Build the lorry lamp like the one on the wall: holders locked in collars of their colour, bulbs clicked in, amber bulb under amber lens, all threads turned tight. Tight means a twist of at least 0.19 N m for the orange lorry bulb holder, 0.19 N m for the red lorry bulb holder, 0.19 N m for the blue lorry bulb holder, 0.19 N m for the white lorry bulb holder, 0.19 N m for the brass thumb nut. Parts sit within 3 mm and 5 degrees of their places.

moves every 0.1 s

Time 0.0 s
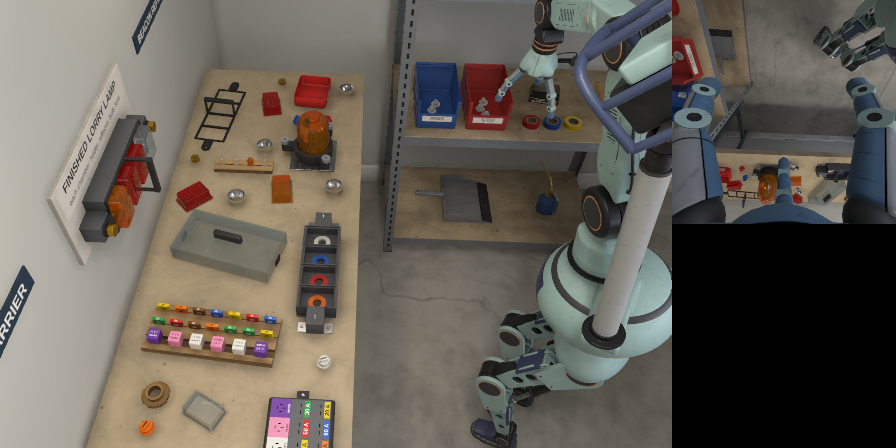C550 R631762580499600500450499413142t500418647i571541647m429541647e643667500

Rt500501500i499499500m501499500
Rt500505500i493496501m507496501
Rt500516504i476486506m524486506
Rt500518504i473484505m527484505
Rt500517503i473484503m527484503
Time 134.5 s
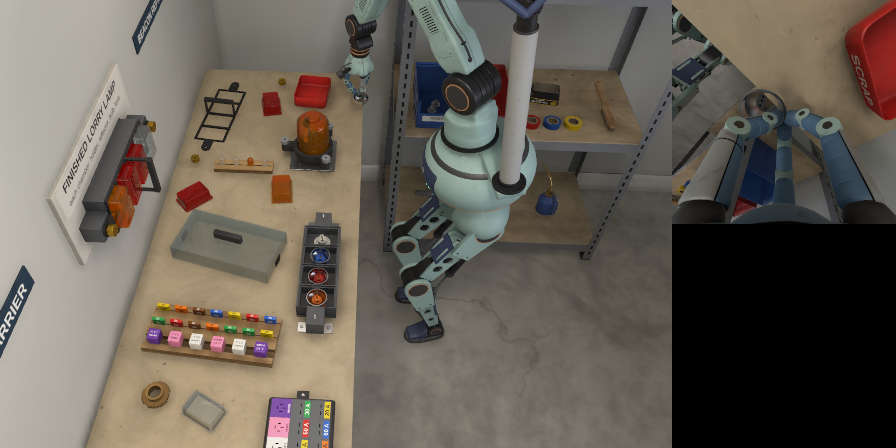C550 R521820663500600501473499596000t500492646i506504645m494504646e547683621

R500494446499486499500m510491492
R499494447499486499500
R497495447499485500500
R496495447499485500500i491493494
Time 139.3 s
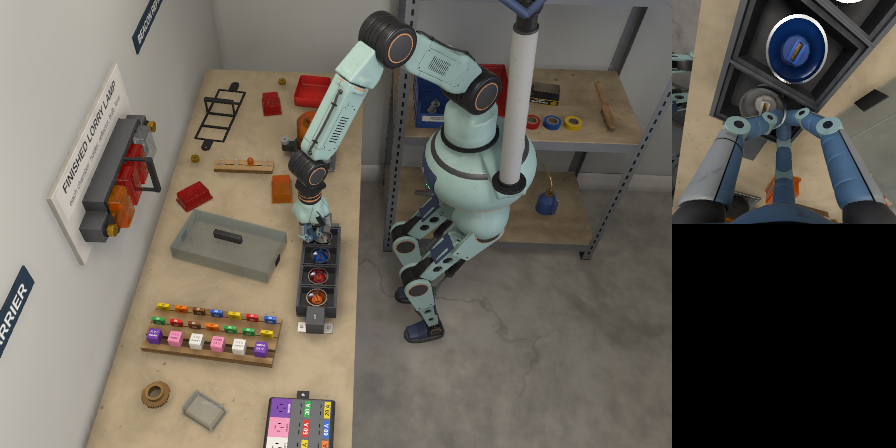C550 R486825513502600500400502506000t500492646i507504645m494503646e530697548

R500497501t500498500i502501500m498501500
R500494501t500496500i504502500m497502500
R500487500t500490499i509505500m490505500
R499481502501499500500t500489499i509505500m490506500
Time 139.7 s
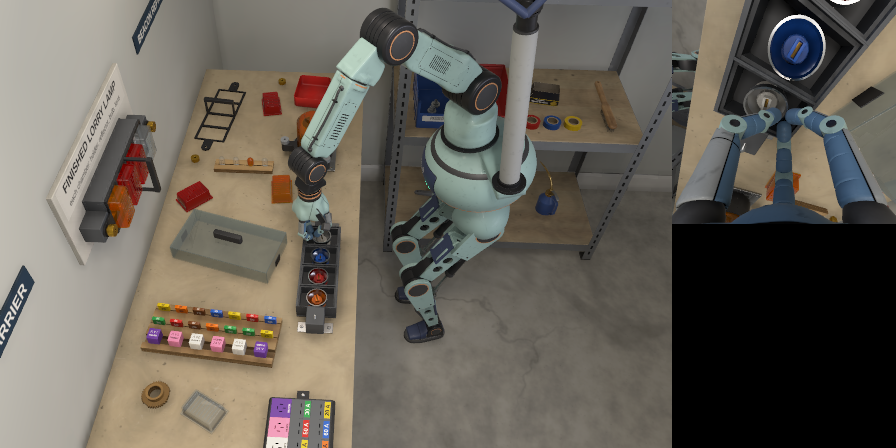C550 R486822513502600500400502506009t500486647i511506646m490506646e531695549

R491480514501491500500t500493500i507504501
R483482527500482500500
R478487535500476500500i502501501m498501501
R476491538500474500500
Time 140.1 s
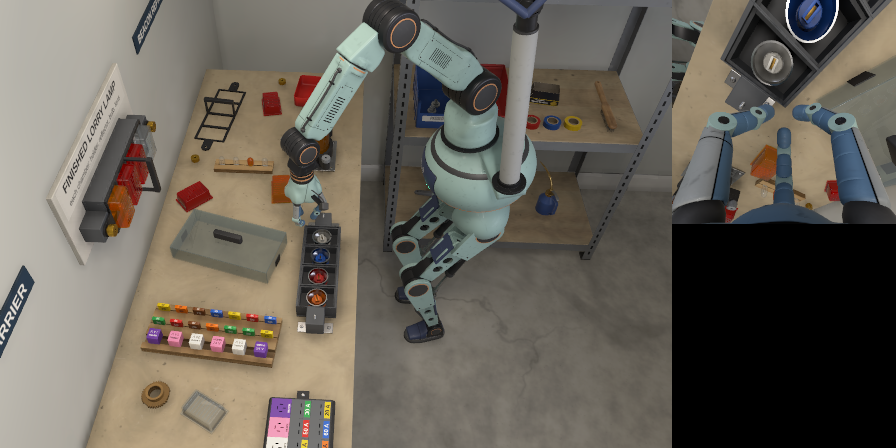C550 R481815520502600500401502488025t500479647i517510646m483510646e532691555

R475493538501473500500
R476494538501473500500
R475495539500473500500
R475496538500473500500
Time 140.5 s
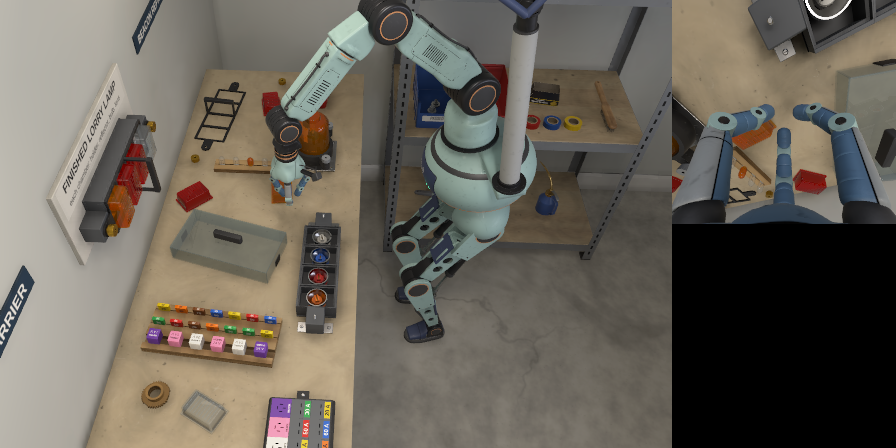C550 R469812539501600501416501446026t500479647i518510647m482511647e529691564

R476497539501473500500
R475498539501473501500
R476498539500473500500
R476498539500473500500
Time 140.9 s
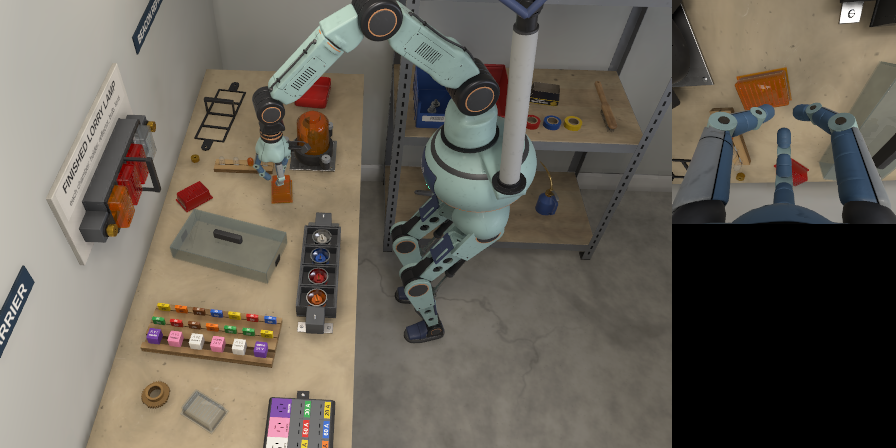C550 R459811556501600501444501417026t500479647i518510647m482511647e524693571

R475499538500473501500
R475500538500473500500
R475501539501474500500
R475502539501476500500
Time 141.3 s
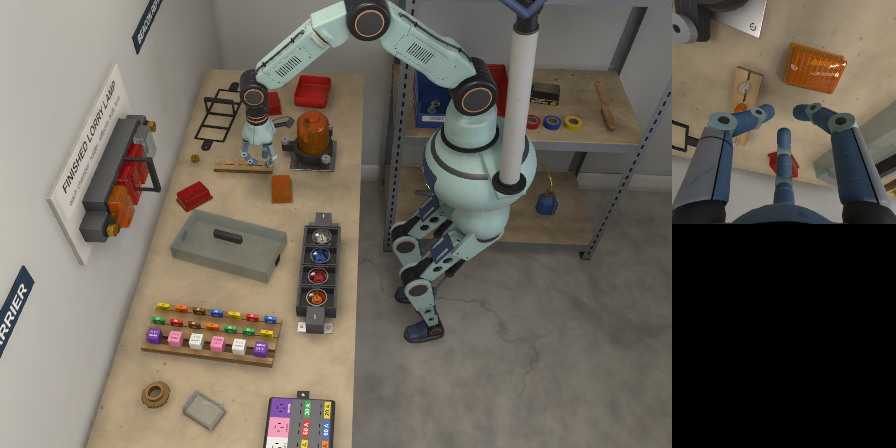C550 R448811573500600500481500402026t500479647i518510647m482511647e519698579

R475504539500485500500
R476507538
R484512526
R492515513
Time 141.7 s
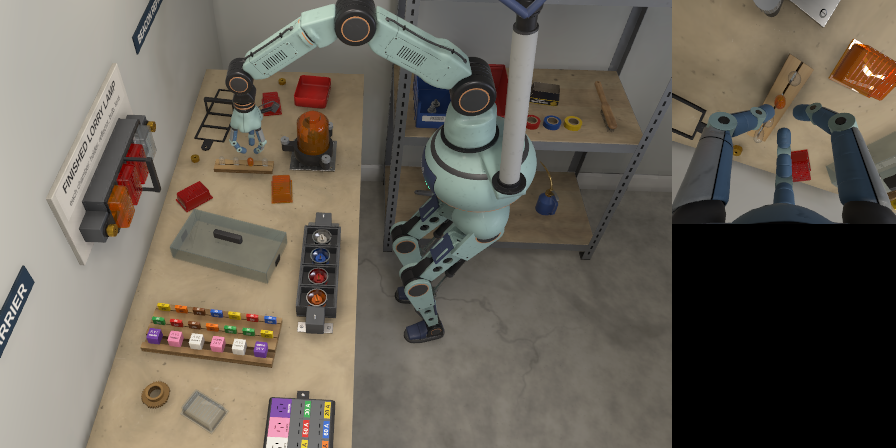C550 R438814588501600500494500400026t500479647i518510647m482511647e513707586

R497510504
hold
hold
hold
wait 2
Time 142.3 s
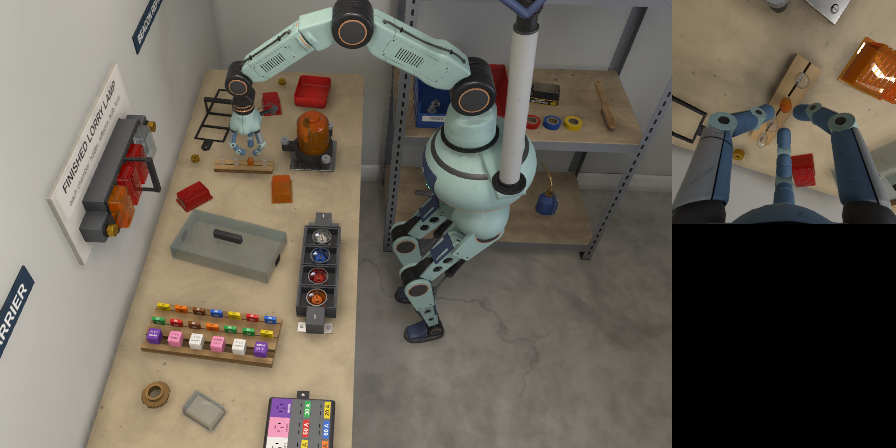C550 R438816589500600500494500400026t500479647i518510647m482511647e512708586

hold
R499508499
R499515497
R499519497
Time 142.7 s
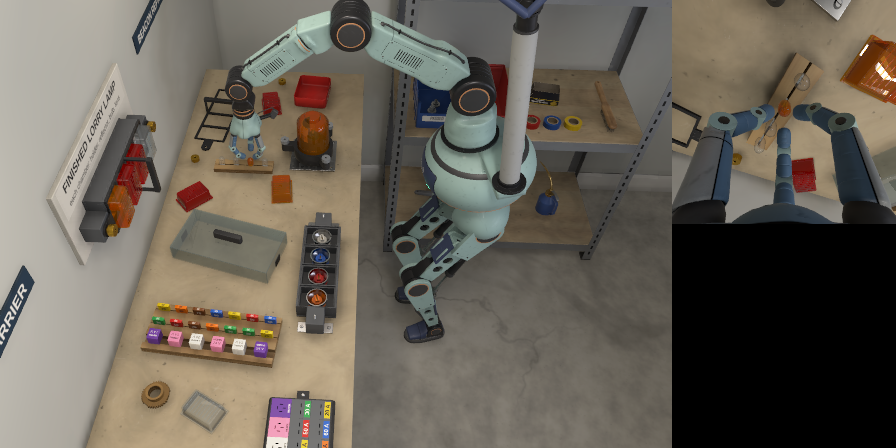C550 R437820588500600500494500400026t500479647i518510647m482511647e511710586

R499517498500500501500
R500515499
R500512500
hold
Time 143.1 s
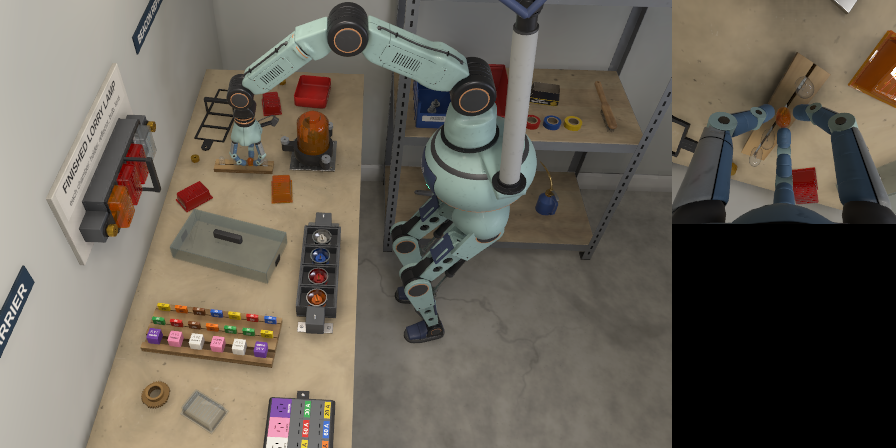C550 R437827588500600500494500400026t500479647i518510647m482511647e509714586

R500502500
R500500500
hold
Rt500505500i496497500m505497500
hold
Rt500505500i495497500m505497500
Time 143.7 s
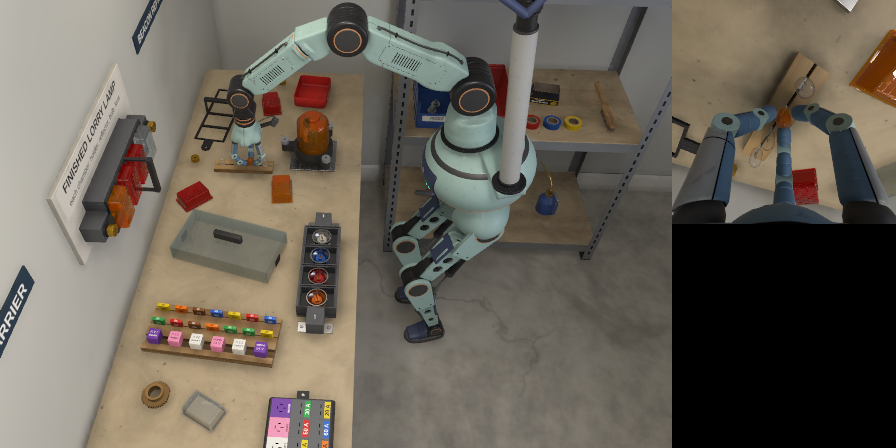C550 R437827588499600500494500400019t500482647i515508647m485509647e509714586

Rt500505500i495498500m505497500
Rt500501499i499500499m501499499
Rt500505497i493496496m507496496
Rt500510495i487492492m513492492
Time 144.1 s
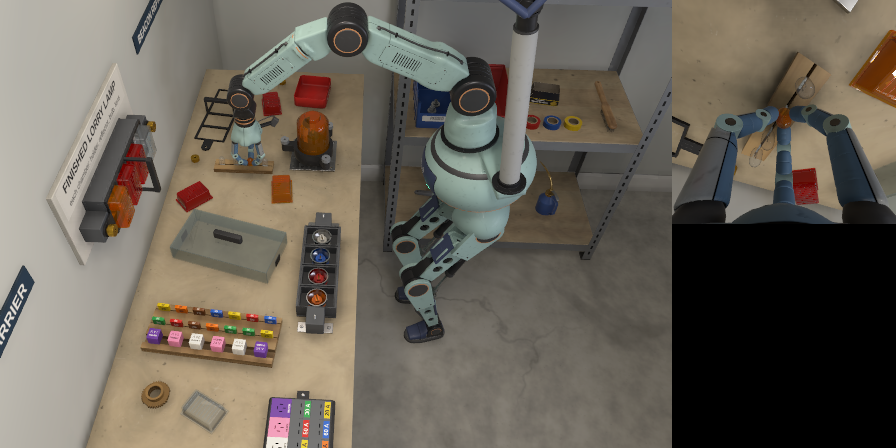C550 R437827588500600500494500400014t500485646i513507646m487507647e509714586

Rt500513494i483490490m517490490
R500499500i484491491
R500493499m516491490
R501486497500501500500
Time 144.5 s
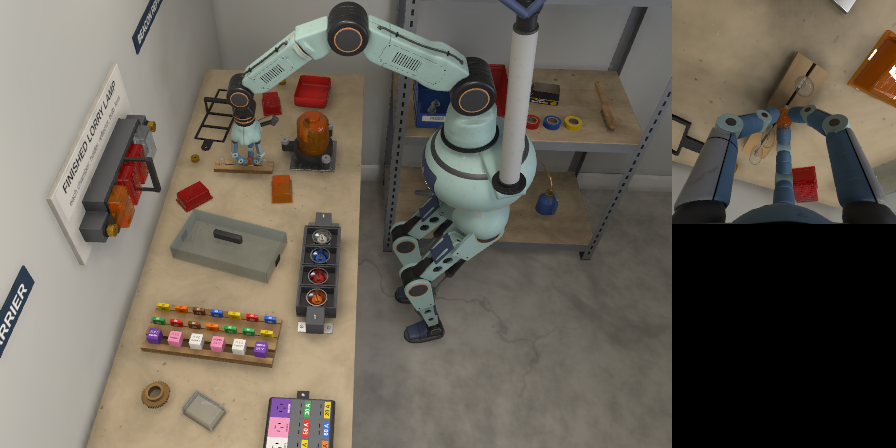C550 R437825587500600500494500400013t500486646i513507646m487507646e509713586

R506480486500505500500
R512478473500510500500
R517480461500514500500
R520484454500516500500
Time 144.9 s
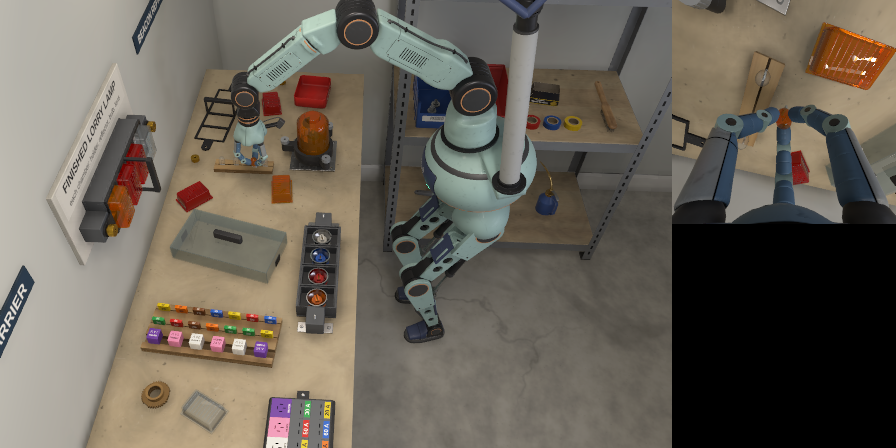C550 R443816575499600501478500403013t500486646i513507646m487507646e514705581

R520487452500516500500
R520489452499516499500
R521490451499517499500
R521491451499517500500
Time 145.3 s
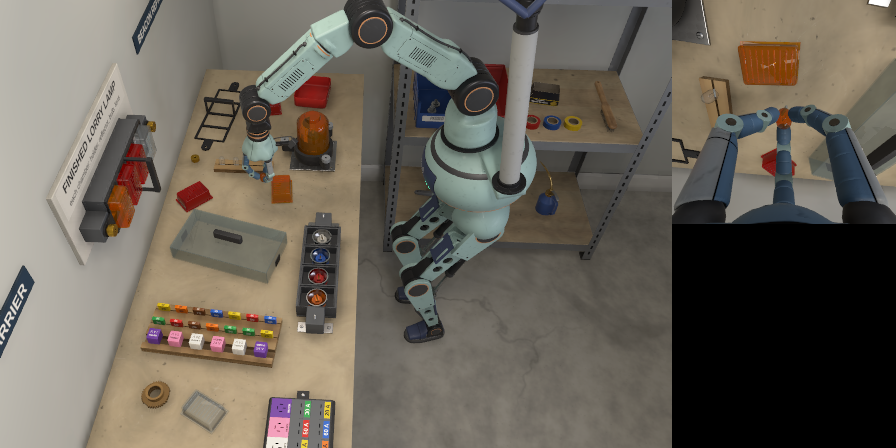C550 R452811554500600501454500411013t500486646i513507646m487507646e520698571

R521493452500516500500
R521493451500516500500
R521494450499517500500
R521495450499517500500
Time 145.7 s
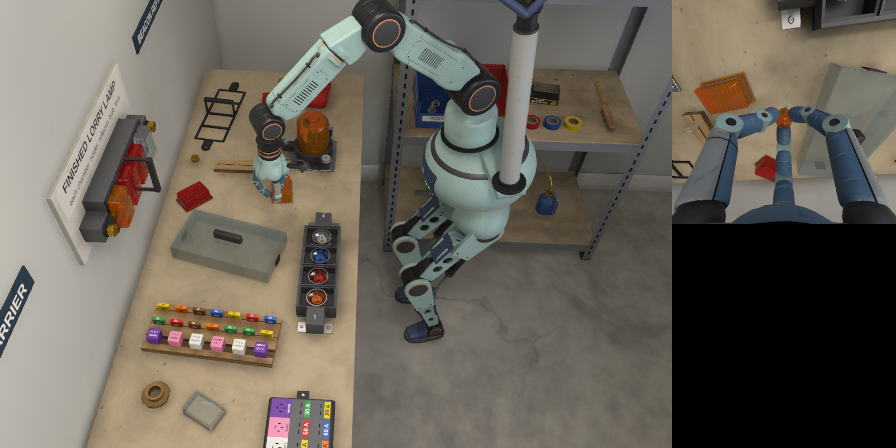C550 R461808532499600501434500425013t500486646i513507646m487507646e525695562

R521496450499516500500
R521496451499516500500m516492491
R521496451499517500500
R521497451499517500500
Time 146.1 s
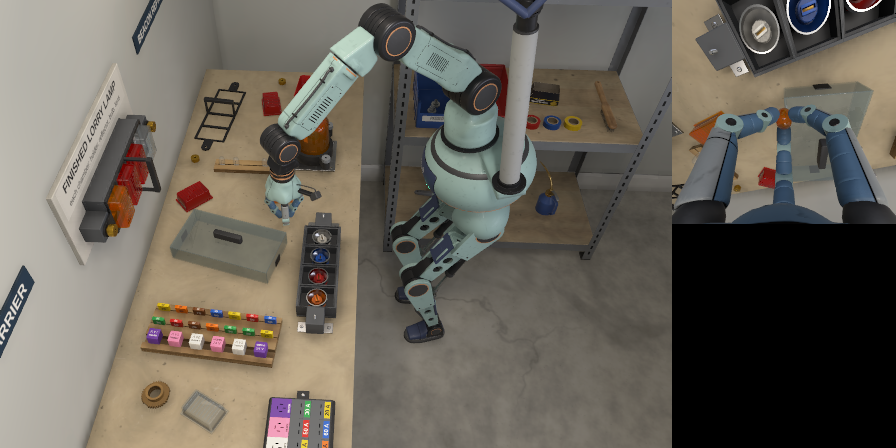C550 R470807511499600501418500443013t500486646i513507646m488507646e530695552

R521498451499516500500
R521499451499516500500
R521500450499517500500
R521500450499516500500
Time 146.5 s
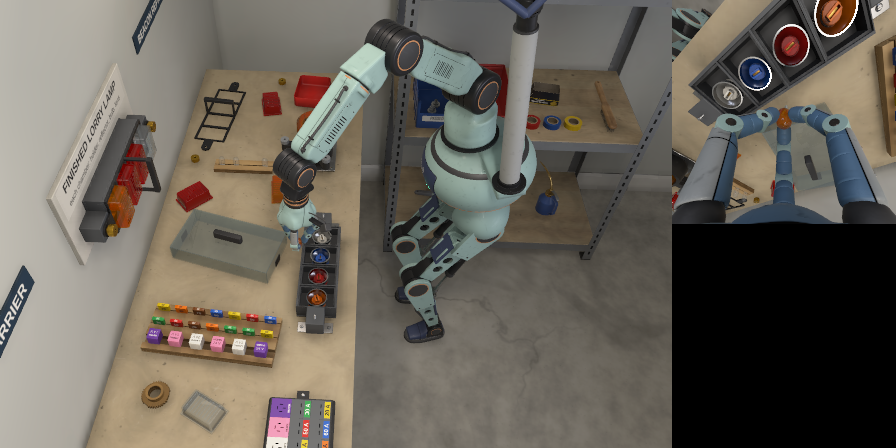C550 R479806489499600501406499465013t500486646i513507646m488507646e533698542

R521502451500512499500
R520504452500508500500
R520508453499504500500
R519512457
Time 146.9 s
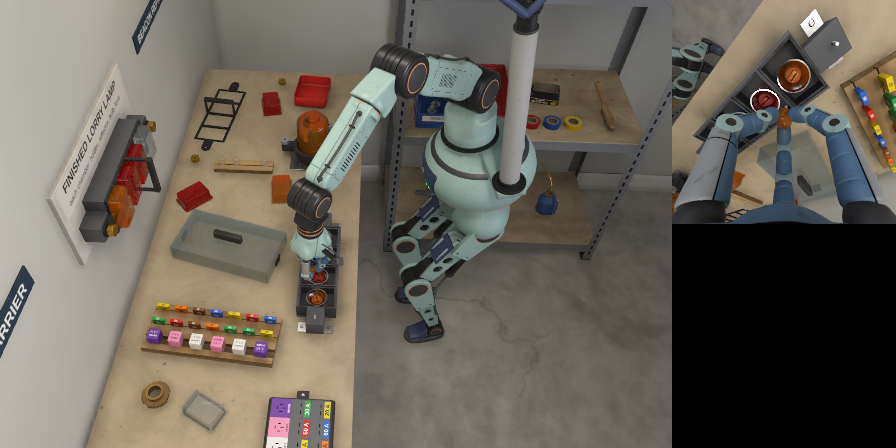C550 R488809468500600501403500475013t500486646i513507646m488507646e536705530

R512516471
R506518486
R501511496
R500503500
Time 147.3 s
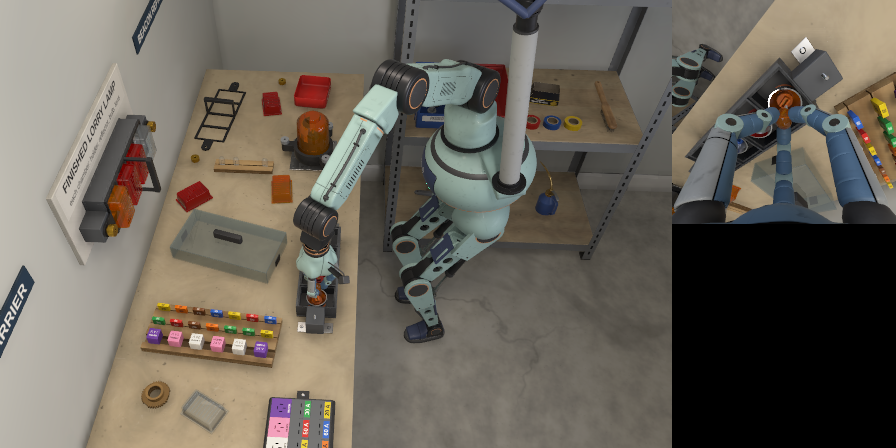C550 R491814462500600500403500475013t500486646i513507646m488507646e537711524

hold
R500500500
hold
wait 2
R500506499504502505500
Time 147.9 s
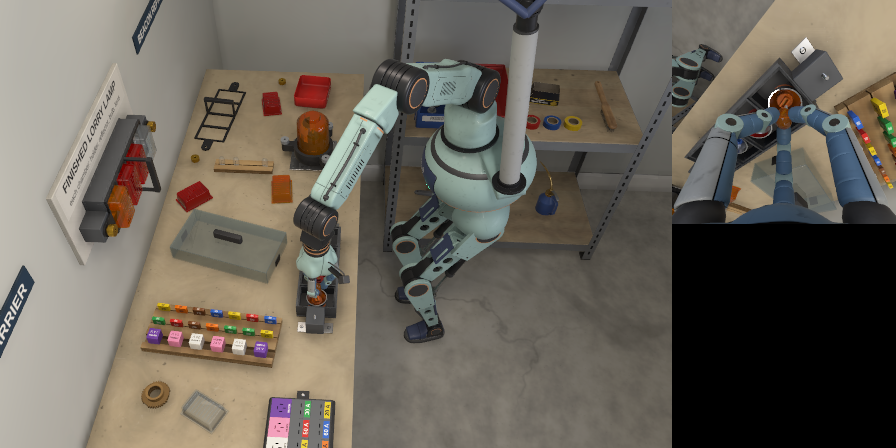C550 R491814463500600500403500475013t500486646i513507646m488507646e537711524

R500512498507504509500
R501512497506503508500
R501508498
R500505500501500502500
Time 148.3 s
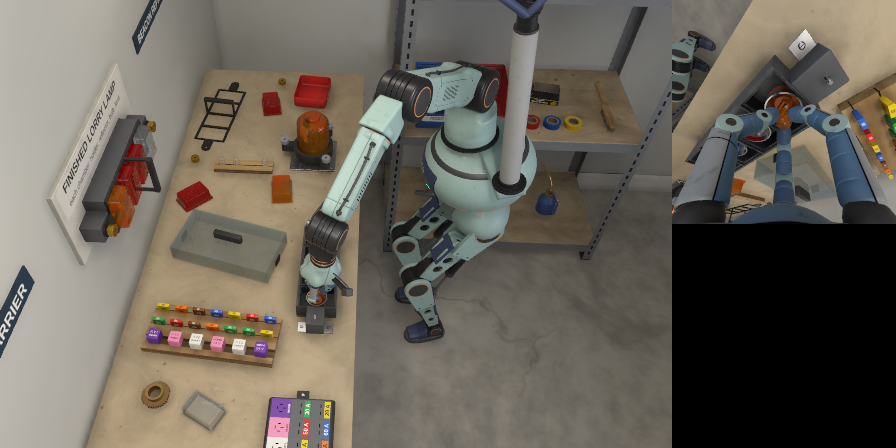C550 R491819462490599508403492478013t500486646i513507646m488507646e539714521

R500503500
R501502500
R502501500
R503501500
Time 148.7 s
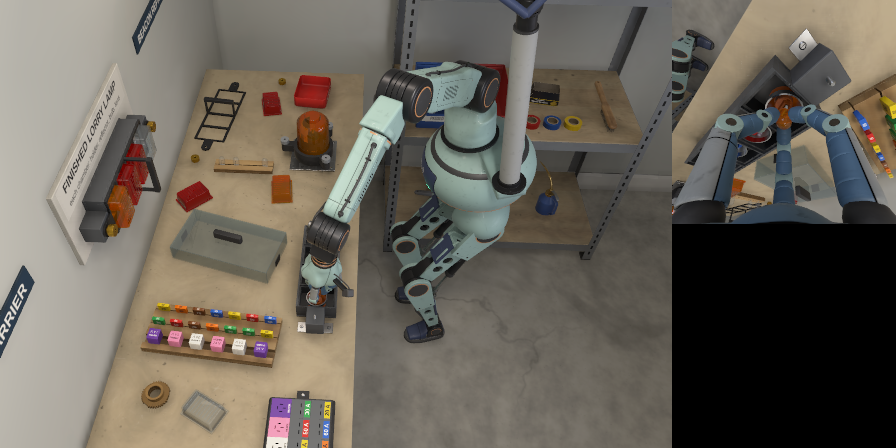C550 R491820462489599508403491478013t500486646i513507646m488507646e539715520

R502502500500500499500
R500501499501501497500
R498501498501501494500i483492490m516492491
R497501500497500493500
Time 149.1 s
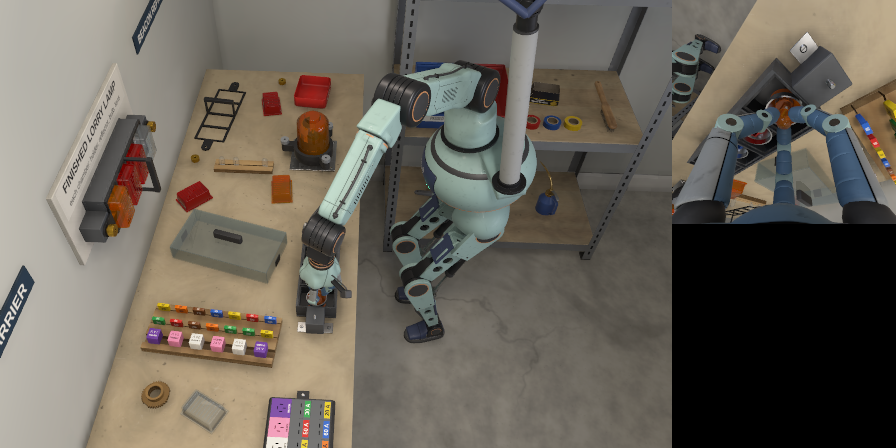C550 R491820462495600509402497479013t500486646i513507646m488507646e538717520

R496502502492499493500
R496501503492500496500
R498502502495500498500
R499502501
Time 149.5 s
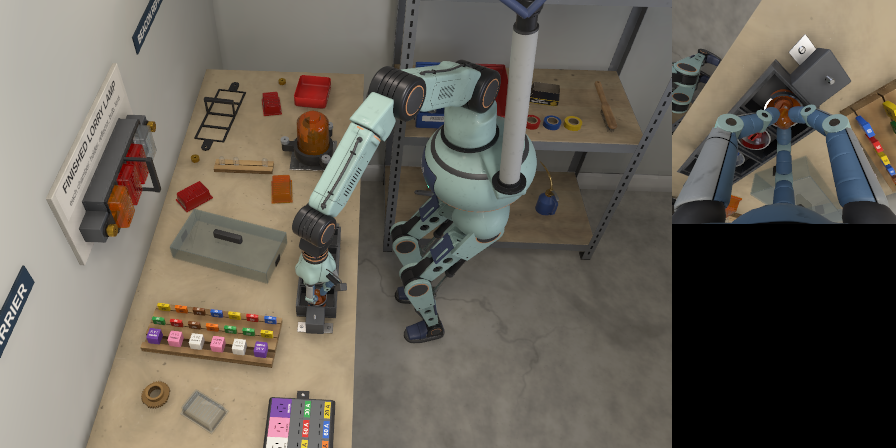C550 R490821462500600500402500479013t500486646i513507646m488507646e535715523

R500502501499500499500
R500501500499500500500
R500501500
hold
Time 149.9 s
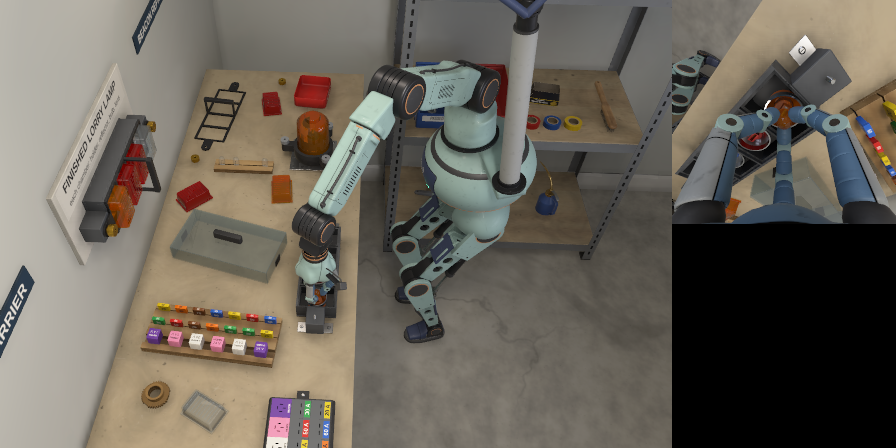C550 R490821463501600499402500479013t500486646i513507646m488507646e535715524

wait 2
R500504500t500517490i477488484m523488484
R500506500t500520488i473486481m526487481
R500509500m527486481
R500512500i473486481
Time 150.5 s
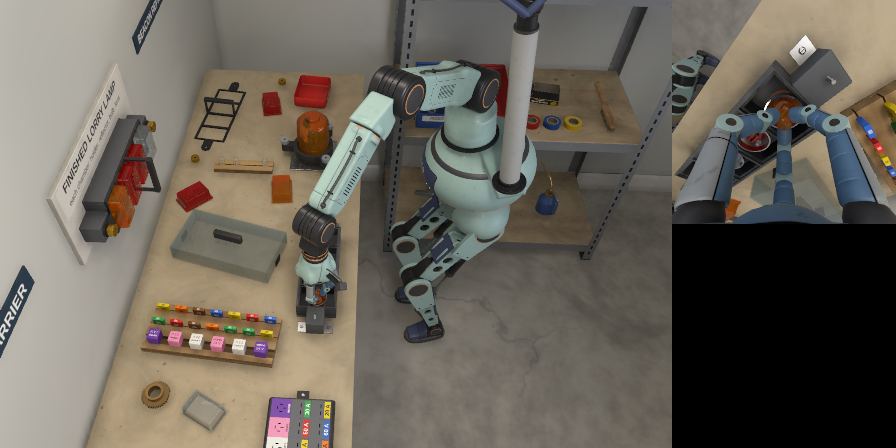C550 R490822463500600498402500479011t500487645i513507646m488507646e535715523

R500514500m526486482
R499515500i474485482m526485482
R499517500
R500518500
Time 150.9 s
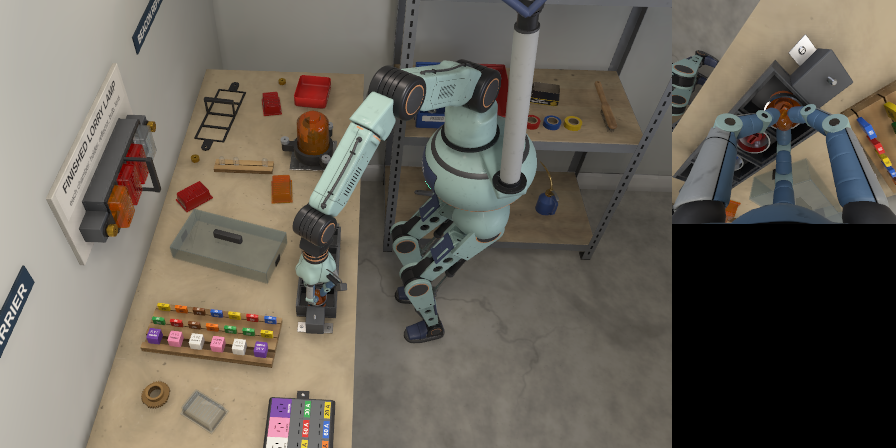C550 R490822463500600498402500479011t500486645i513506645m488507645e535716523

R500518500
R500517500
R500513500
R500508500
R500504500
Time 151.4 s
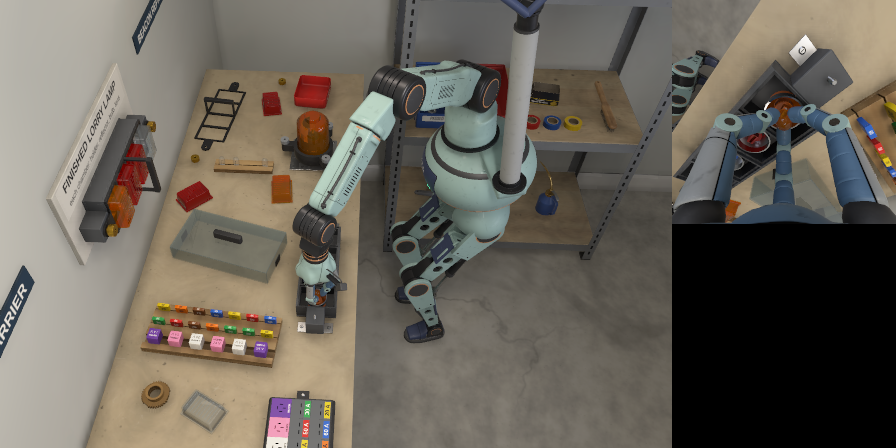C550 R490822463500600498402500479011t500486645i513506645m488506645e535715523

R500500500
R500498500
R500497500
hold
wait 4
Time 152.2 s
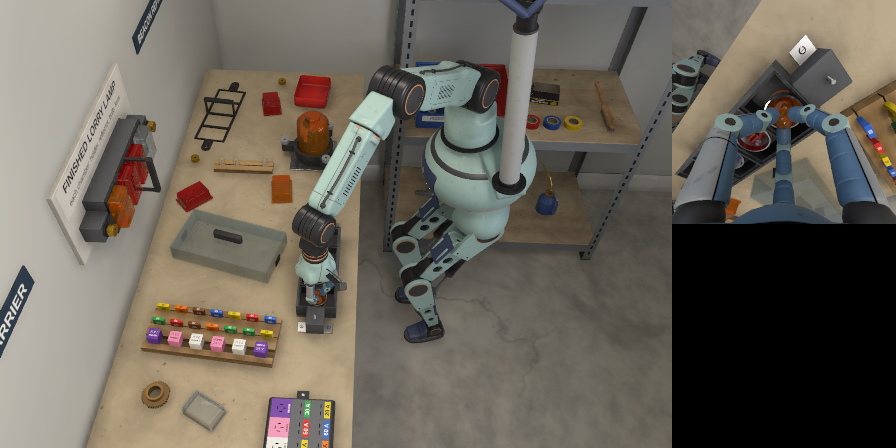C550 R490821463501600499402500479012t500486645i513506646m488506646e535715524

R500499500t500511495i486492492m514492492
R500500501t500501500i499500500m501500500
Rt500498500i502501500m498501500
Rt500496500i503502500m497502500
R500500500t500497499m497502499
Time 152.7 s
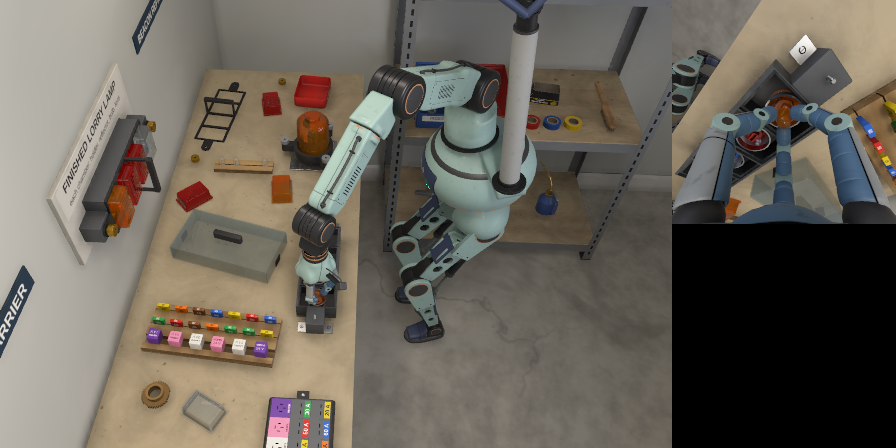C550 R490821463501600499402500479019t500482646i516508646m485508646e535715524

R500497500
R500488501i502502500m497502500
R499480505500499500500t500499501
R494480521500493500500t500498501
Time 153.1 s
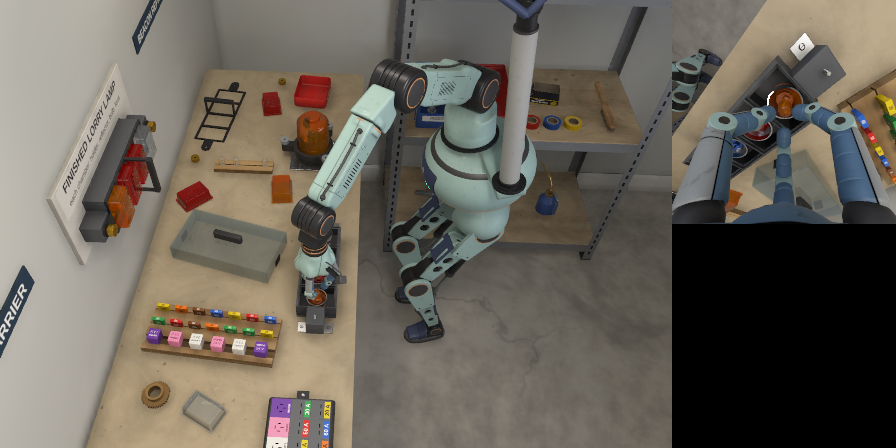C550 R490815464501600498403500477024t500480646i518509646m482510646e536712525

R487485538501487500500i501501500
R483490548501484500500
R482494551501482499500
R482495552501481500500i500501500
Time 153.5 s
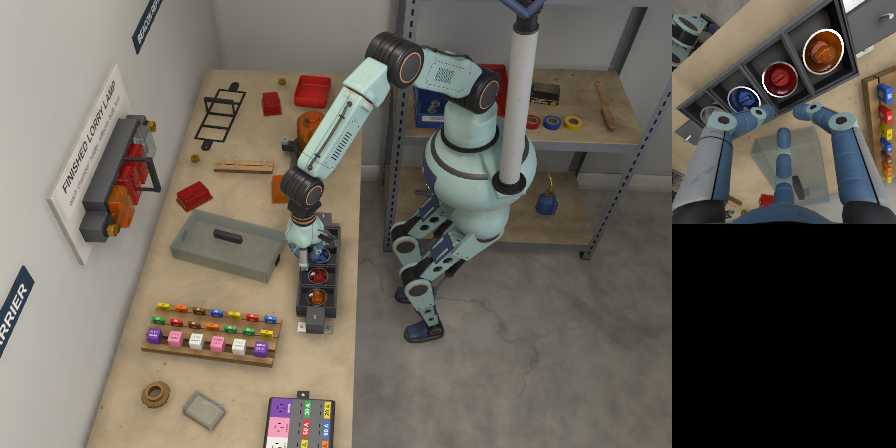C550 R482811485501600499411500453025t500479646i518510646m482510646e533702536

R482496552501482500500
R483497551501482500500
R483498551501482500500
R483498551501482500500
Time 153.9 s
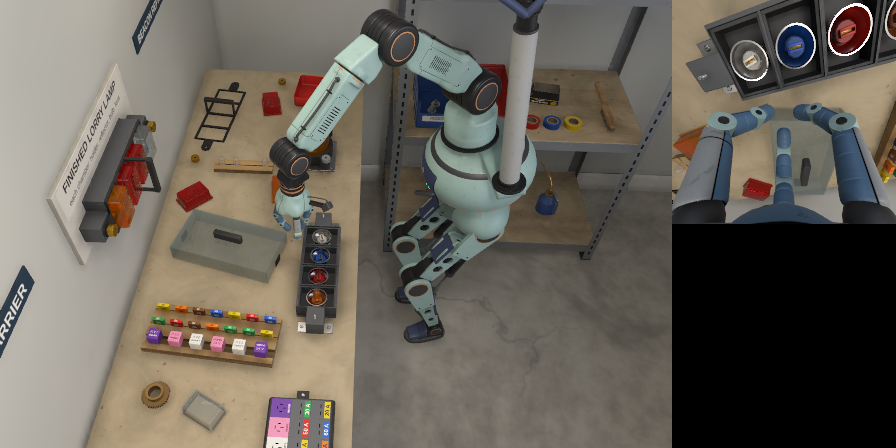C550 R475810508501600499427500431026t500479646i518511646m482510646e531696548

R483498551501482500500
R482499551501481500500
R482500552501481500500
R482500551500482500500
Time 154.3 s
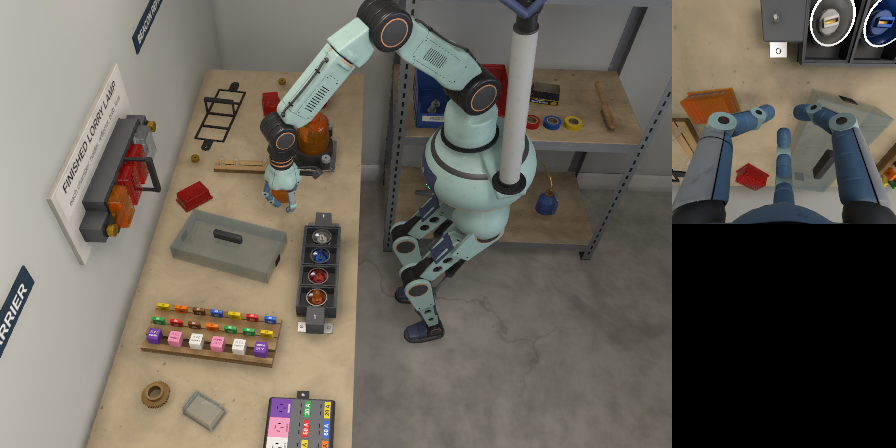C550 R468810527501600500446500416026t500479646i518511646m482510646e529693558

R483500552500482500500
R483500552501481500500
R482501551501481501500
R482502552501482501500
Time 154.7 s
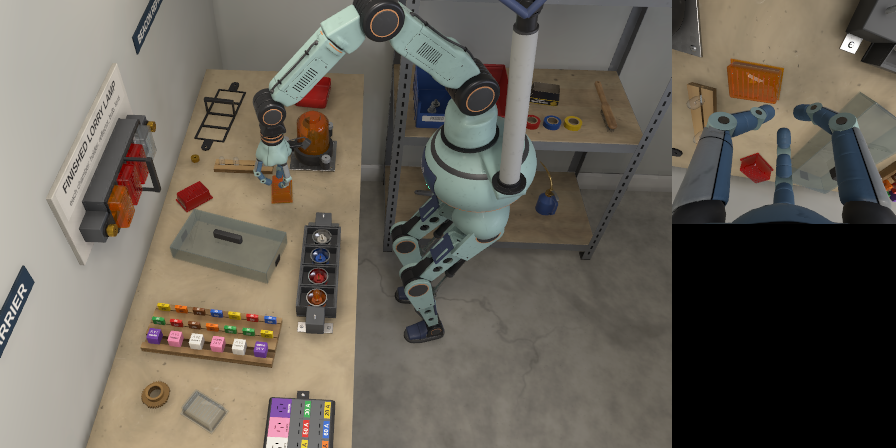C550 R460810552500600500474500403026t500479646i518511646m482510646e526692569

R483502551501483500500
R483503551501485500500
R482504552501489500500
R483506551501494500500
